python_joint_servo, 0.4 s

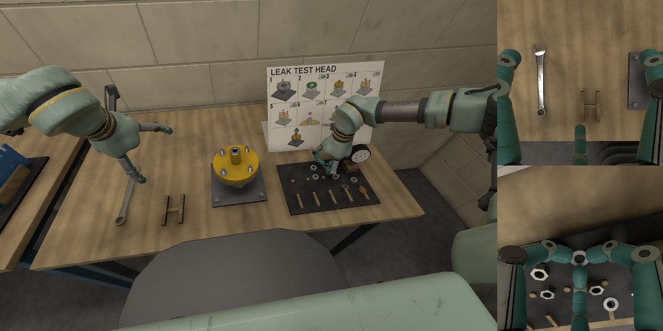R joints 97 52 -124 94 -107 71 -25, 496 -358 828, 0 0 -100, -71 -71 0, 18, tips 0 -18 133, 14 8 133, -14 8 133. L joints 107 51 -101 132 -138 97 -7, 478 214 1030, 48 0 -88, 43 -87 23, 142, tips 0 82 147, 71 -41 147, -71 -41 147. Torso joints 364. Base. Head -8 52. Camera 100 -11 1392, 61 -9 -79, -14 -99 0
right.servo_j([1.689, 0.911, -2.168, 1.636, -1.875, 1.247, -0.436])
right.gripper.move(0.018)
right.move_thumb(0.000, -0.018, 0.133)
right.move_index(0.014, 0.008, 0.133)
right.move_middle(-0.014, 0.008, 0.133)
left.servo_j([1.875, 0.892, -1.755, 2.310, -2.406, 1.690, -0.115])
left.gripper.move(0.142)
left.move_thumb(0.000, 0.082, 0.147)
left.move_index(0.071, -0.041, 0.147)
left.move_middle(-0.071, -0.041, 0.147)
torso.move(0.364)
base.move(0.000, 0.000, 0.000)
head.move(-0.142, 0.900)

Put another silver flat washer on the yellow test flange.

right.servo_j([1.725, 0.917, -2.168, 1.656, -1.872, 1.280, -0.443])
right.gripper.move(0.003)
right.move_thumb(0.000, -0.013, 0.130)
right.move_index(0.007, 0.004, 0.128)
right.move_middle(-0.007, 0.004, 0.128)
left.move_middle(-0.070, -0.041, 0.146)
